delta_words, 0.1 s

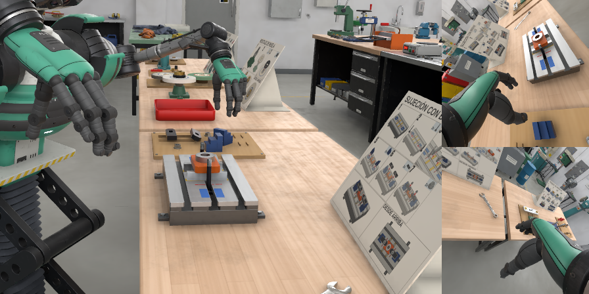R -184 179 657, 0 100 1, 93 0 -36, 96, tips 15 -12 123, 21 106 124, 4 106 125, -13 107 122, -28 104 102. L 21 297 1435, 1 100 0, -47 1 88, 69, tips 15 -5 125, 24 -89 126, 7 -89 126, -10 -41 66, -21 -39 60. Base. Camera 437, 1 27 96, 100 -4 0

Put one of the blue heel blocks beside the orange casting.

R right 0 L left 13 down 13 away 49 tipaway 1 cw 11t500500500i500500500m500500500r500500499l500501499 B500500500
